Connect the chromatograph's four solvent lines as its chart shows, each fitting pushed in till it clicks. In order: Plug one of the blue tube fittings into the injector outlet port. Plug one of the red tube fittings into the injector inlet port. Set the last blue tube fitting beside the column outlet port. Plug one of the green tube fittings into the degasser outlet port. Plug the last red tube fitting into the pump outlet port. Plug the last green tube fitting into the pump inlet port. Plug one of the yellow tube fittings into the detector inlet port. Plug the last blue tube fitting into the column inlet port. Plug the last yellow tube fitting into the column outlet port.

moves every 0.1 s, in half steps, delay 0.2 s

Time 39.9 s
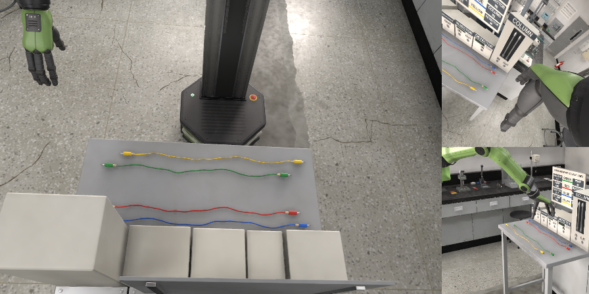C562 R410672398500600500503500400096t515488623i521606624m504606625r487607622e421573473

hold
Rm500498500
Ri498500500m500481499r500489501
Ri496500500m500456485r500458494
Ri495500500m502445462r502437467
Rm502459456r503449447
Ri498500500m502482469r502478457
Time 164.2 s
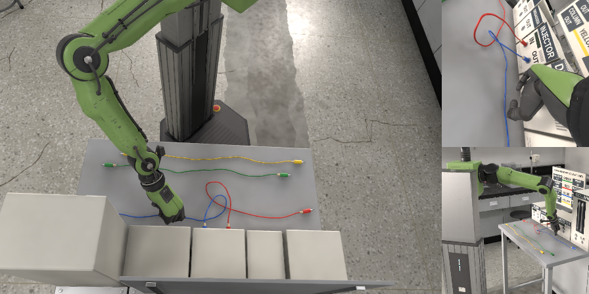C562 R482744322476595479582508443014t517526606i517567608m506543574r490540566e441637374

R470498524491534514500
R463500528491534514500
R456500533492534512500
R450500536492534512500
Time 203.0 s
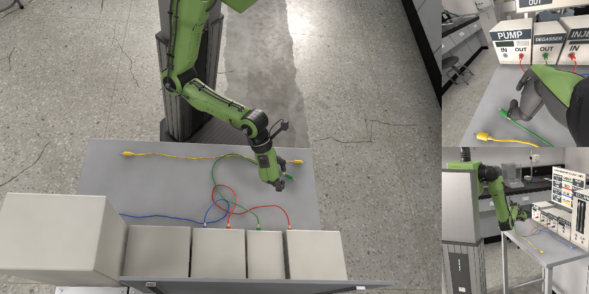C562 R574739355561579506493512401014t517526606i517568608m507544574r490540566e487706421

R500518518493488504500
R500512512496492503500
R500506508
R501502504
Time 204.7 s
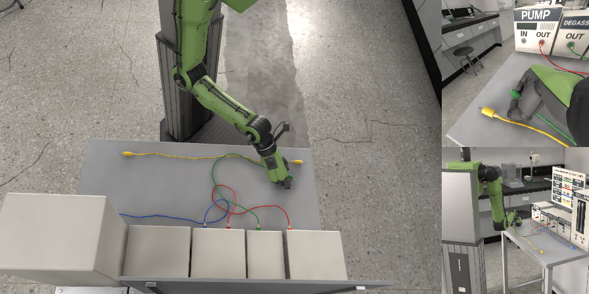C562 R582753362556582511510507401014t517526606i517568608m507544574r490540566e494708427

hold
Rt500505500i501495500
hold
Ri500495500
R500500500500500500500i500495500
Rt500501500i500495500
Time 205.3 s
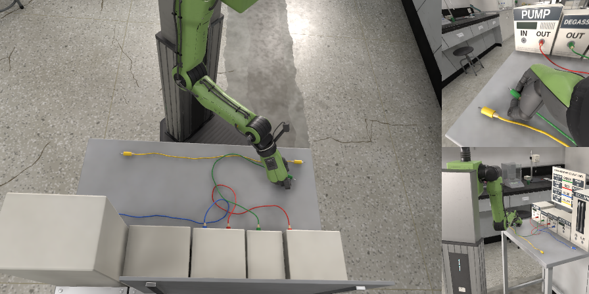C562 R582753362556582511510507401008t517530606i518564608m507544574r490540566e494708427

Rt500502500i501495500
Rt500503500i501495500
Ri501495500
Rt501504498i501495497
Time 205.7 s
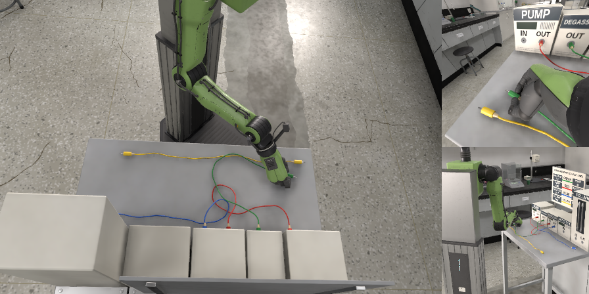C562 R582753362556582511510507401004t517532607i518559608m507544574r490540566e494708427

Rt502514492i503487490m500500497r500500498
Rt503522485i504480483r500500497
Rt503523485i505480484m500500497
Rt503519488i504483488m500500497r500500497
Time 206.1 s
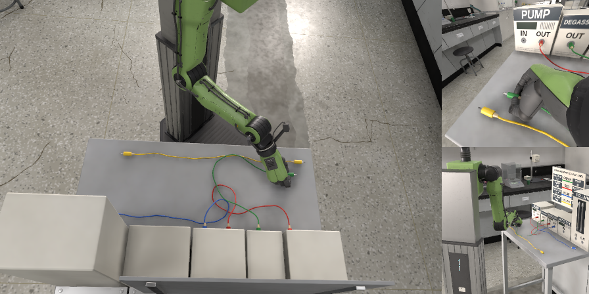C562 R582753362556582511510507401002t517533606i518556608m507544574r490540566e494708427

Rt502514491i503487491m500500497r500500497
Rt501510493i502490493m500500497
Rm500500497r500500497
Rt501510494m500500497
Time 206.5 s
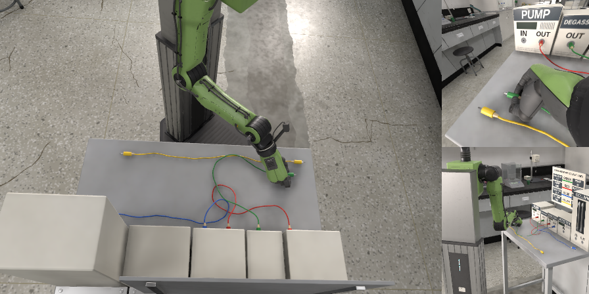C562 R582753362556582511510507401001t517534607i518557608m507544569r490540562e494708427

R500494502m500500497r500501497
R500482502
R502474500502504498500m500501497r500501498
R501472496507510495500
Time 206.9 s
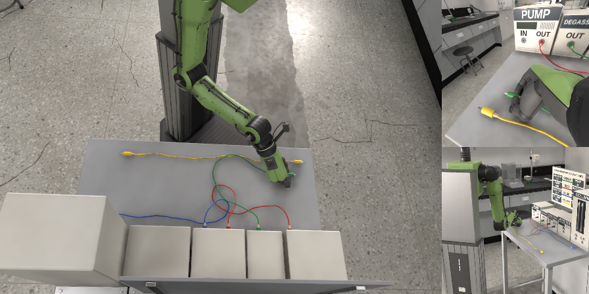C562 R582753362556582511510507401001t517534606i518557608m507544566r490540558e494708427

R504468491512516489500
R509462482516522487500r500502499
R511462475517526484500
R513464471517528484500
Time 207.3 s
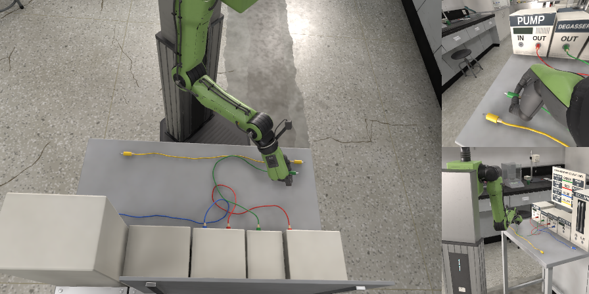C562 R582747361560579511504511401002t517534606i518557608m507545563r490541557e494707427

R515468471517528484500
R516472468517528484500
R514478469517528484500
R514482467517528484500
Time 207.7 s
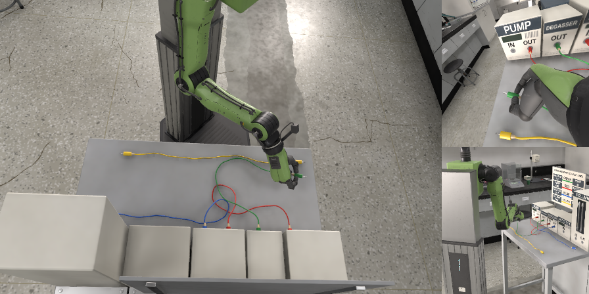C562 R586739355571570507486524404002t517534606i518557608m507545563r490543556e497707422

R514486467517528484500
R512490467518528486500
R512494467518528486500
R512496467518530486500
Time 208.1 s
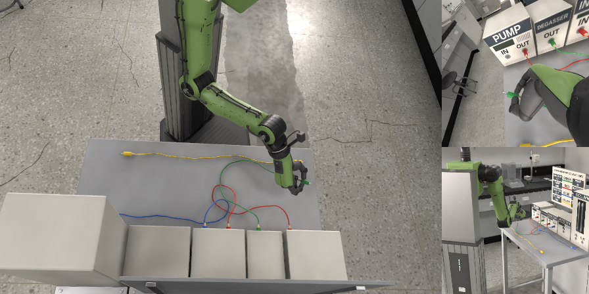C562 R589734348579561501471538412002t517534606i519557608m507545563r490543556e501706417

R514498469520530486500
R514498469518530486500
R512500469518530486500
R510500469518530486500
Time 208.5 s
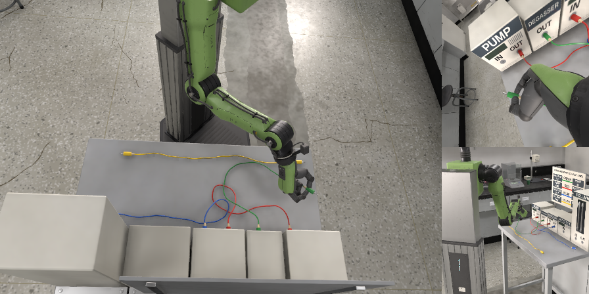C562 R592733341584553491459553426002t517534606i519557608m507545563r490543556e506705412

R510502469518530486500
R510504469518530486500
R511504471516528487500
R509506472516528489500
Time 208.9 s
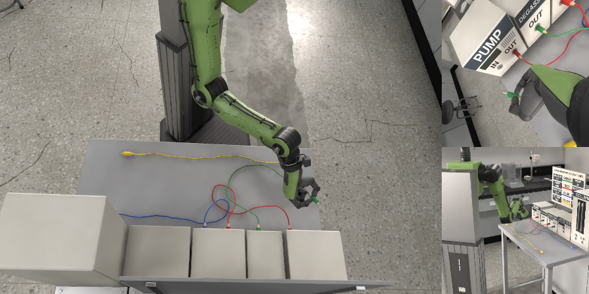C562 R595733333586546478450568447002t517534606i519557608m507545563r490543556e513702407

R507510472518530488500
R505510473518532488500
R501514475516530489500
R495518476514530489500
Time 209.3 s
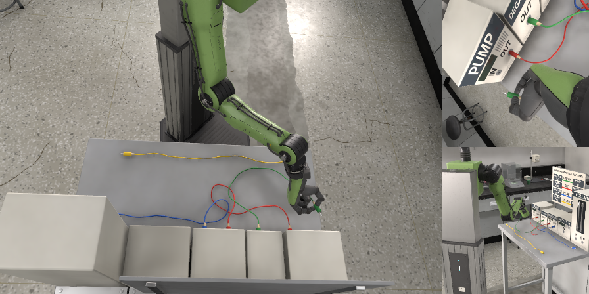C562 R597735328585542467448577464002t517534606i519557608m507545563r490543556e517701404

R494520479513528491500
R491520484513524493500
R491518487509518496500
R492516491507514496500
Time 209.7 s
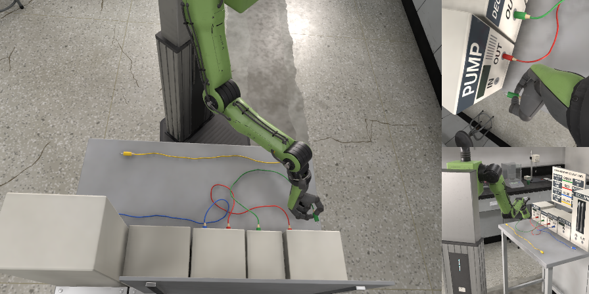C562 R596738322579540454449584484002t517534606i519557608m507545563r490543556e520698401

R495510495504510497500
R497506496
R498502498500502500500
hold
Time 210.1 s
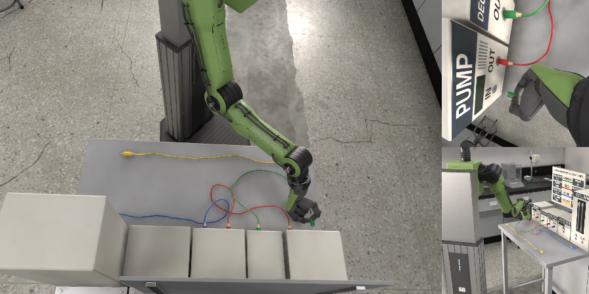C562 R594742320575540447450587495002t517534606i519557608m507545563r490543556e521697399

hold
hold
R499498494501500504500
R497494486504500507500
R498492482504500507500
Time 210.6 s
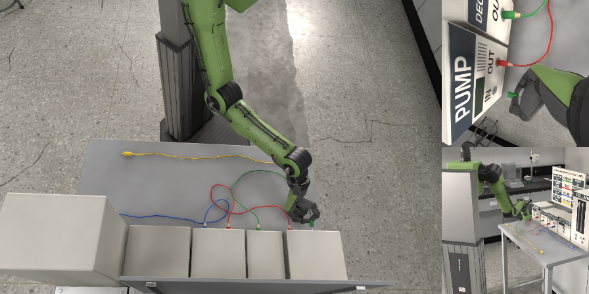C562 R594742320575540447450587495002t517534606i519557608m507545563r490543556e521697399

R497496484504500507500t502512494i503487493
R497496486
R498498488501500504500
R502504487
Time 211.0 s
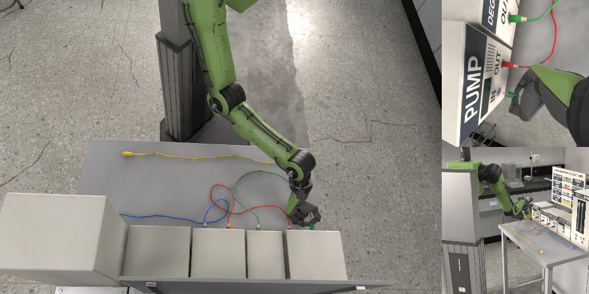C562 R594741317573545448446584497002t517534606i518557608m507545563r490543556e523695396

R506508489
R504506491502502502500
R503500493505502503500
hold
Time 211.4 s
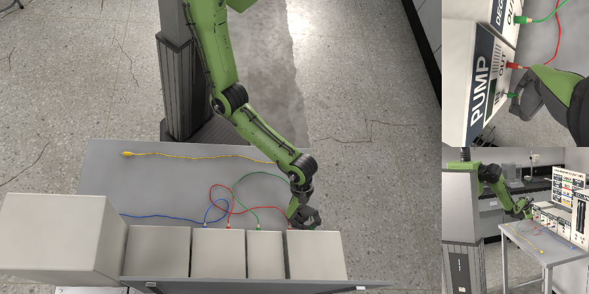C562 R594742314572546448445583498002t517534606i518556609m507545563r490543556e526693393

R499500496t502516491i503484490
Rt502518489i504482488
Rt503521488i505480486
Rt504523485i505478483
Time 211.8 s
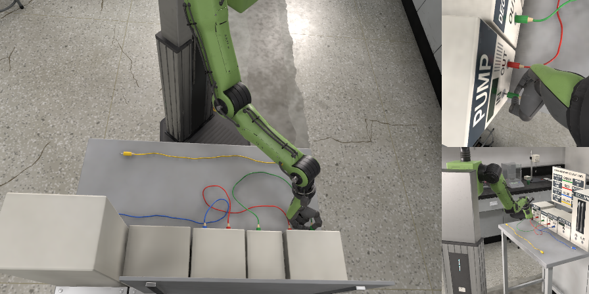C562 R594742314571548448443582500001t517534606i518556609m507545563r490543556e526692393

Rt504525483i506476481
R501498496502502502500t504526481i506475479
R500498490505504503500
R499496486505504505500
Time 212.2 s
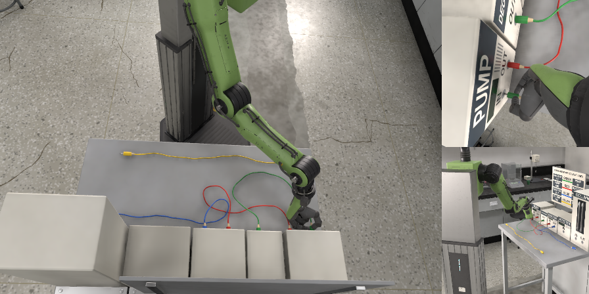C562 R594742314571548448443582500001t517535606i518557609m507545563r490543556e526692393

R501496484505506505500
R501498485505504503500
R500496488502502502500
hold
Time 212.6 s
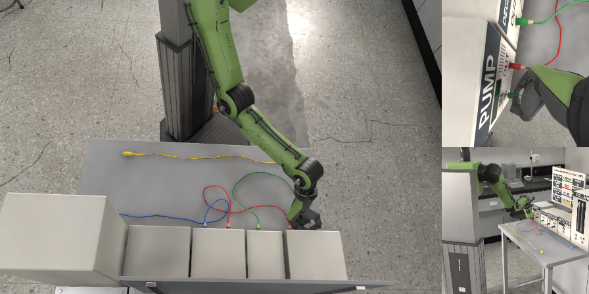C562 R594742312567553448441580505000t515536606i518557610m507545563r490543556e529689390

R500498490
hold
R501498494t503514493i503485491
R502500498500500500500t501500500i500499500
